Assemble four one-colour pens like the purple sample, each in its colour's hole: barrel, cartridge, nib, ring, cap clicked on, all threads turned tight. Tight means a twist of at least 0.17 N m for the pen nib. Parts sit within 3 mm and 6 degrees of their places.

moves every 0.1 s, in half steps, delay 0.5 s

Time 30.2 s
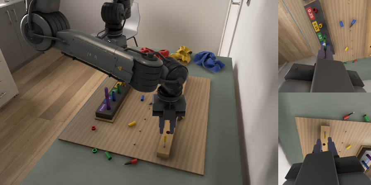C537 R518630371500600500400500504022e437550386 L473613449499600500568500427007e491549537

R497524499500466500500 L503518501
R500526500502478499500 L501522502
R501524502 L500518500
R500520500500498500478 L499514498
R500514500 L500512500
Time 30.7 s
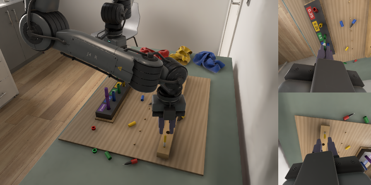C537 R518631371500600499400500497022e437550384 L473614449499600499568500427007e491549537

R500508500 L500510500
R500504500 L500510500
L500508500
hold
hold
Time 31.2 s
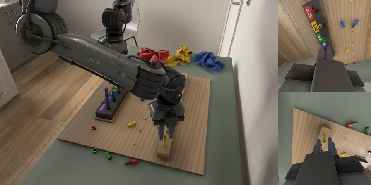C537 R518638371500600500402500478022e438549378 L473619449499600499568500427007e492549537

L500500500
hold
hold
hold
L500518500
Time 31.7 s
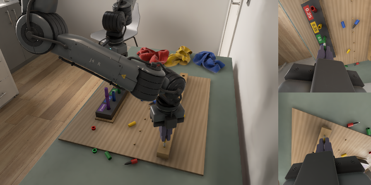C537 R518639371500600500402500478006e439549377 L473621449499600499568500427007e493549536

L500534500
L500544500e500502492
L498548501e493502492
L498544501e495502491
L500536500499500498514e499502490
L500526500e500502492
R500498500 L500516500e501502496
R500488500 Le501500497
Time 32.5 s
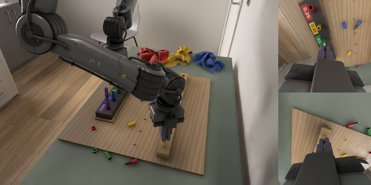C537 R518639371500600500402500478006e439549377 L473627449499600500568500427007e493549535

R500474500
R502460499 L500500500
R499446503 L500498500
R488424510 L500482500
R474412517 L503466503500502500500
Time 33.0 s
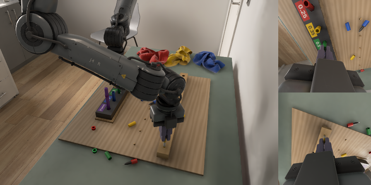C537 R518639371500600500402500478006e439549377 L473636449500600499568500427009e493550532

R446428536 L522460518500506500500
R423452556 L547462536500512500500
R418474574 L568474550500518500500
R426488584 L587486557500522500500
R437494593 L597496556502526499500
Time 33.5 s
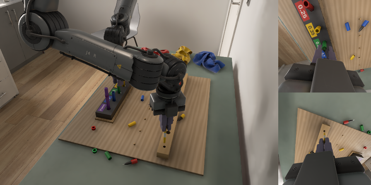C537 R517625372501600500402501478006e436550387 L473635449500600499568500427021e493550533

R448496602e441470399 L600502551502528499500e475490529
R454496609e477480386 L605504540500528500500e482498508
R461496611 L610504530500530500500
R467498615 L609504514500534500500
R471498614 L609504493502536499500
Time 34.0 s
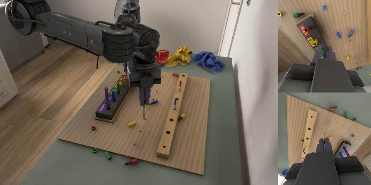C537 R499613388500600499402500478006e417545402 L488626460499600499557500418021e491545546

R476498610 L607502468501536497500e551524429
R478498612 L598504452500536500500e569518426
R480500615501500502500e573528519 L578506448500530500500
R483500614e571528532 L560508450502524499500
R484502602 L537512463502516499500
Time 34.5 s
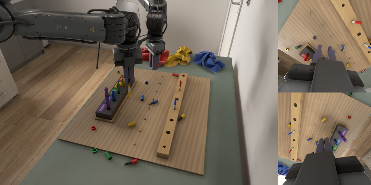C537 R486611418500600499402500478006e414540374 L517627469499600499531500405021e486546546

R488504581 L523512478500510500500
R491506559 L508508491
R495508537 L503502497
R498506515
hold
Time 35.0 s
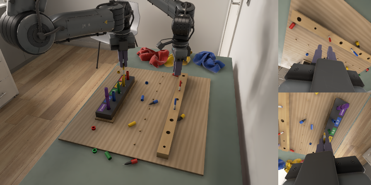C537 R480611449499600499402499479006e434547373 L541629458500600500500500400021e503550527

hold
R500508500 L501510502499522498500
R500514500 L501520502499542498500
R502518499 L503524501500536500500
R500520500 L502526499500522500500
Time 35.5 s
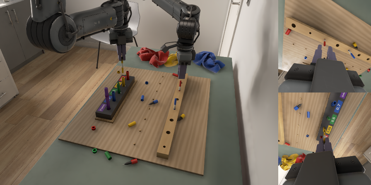C537 R477613464499600499402499478006e443550382 L544631455500600501496501400021e507549524

R500518500 L500524500500510500500
R500514500 L500520500500502500479
R500512500 L499514498
R500510500 L499510498
R500508500 L500504500
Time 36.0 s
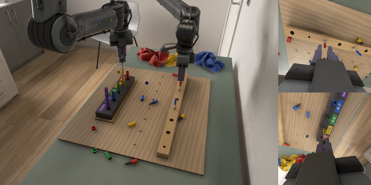C537 R478615464499600499402499478006e443550381 L544634455500600500474500403021e512548526

R500508500
hold
R500502500
hold
R500500500
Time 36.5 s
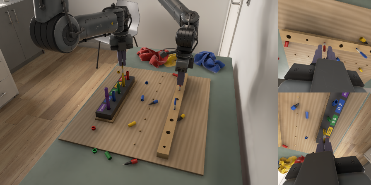C537 R478619464499600499402499478006e445550381 L544639455500600501470501405013e514547525

R500502500 L500498500
R500516500 L500488500
R500532500 L500474500
R501542502e506502506 L500460500
R500548500e503502510 L497450505500502500500
R499546498e503502510 L494448529500510500500
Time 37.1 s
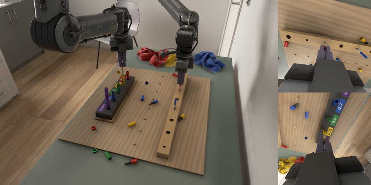C537 R477621464499600500402499478006e445550381 L544639455500600500470500405007e514547525

R498556492498500501514e502502508 L491456557501520502500
R499542498499500498500e504502507 L487466578501528502500
R499520498 L481476588500532500500
L476484591502536499500
L476486589503538501500
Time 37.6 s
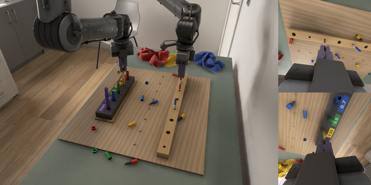C537 R478628464499600500402499478008e446551383 L544629456501600500469500405007e511548526

L474488586501538502500
R502496499 L467490584500542500500
R501482502 L459490578500546500500
R503468497 L453488569500550500500
R521458481500502500500 L441486554500554500500
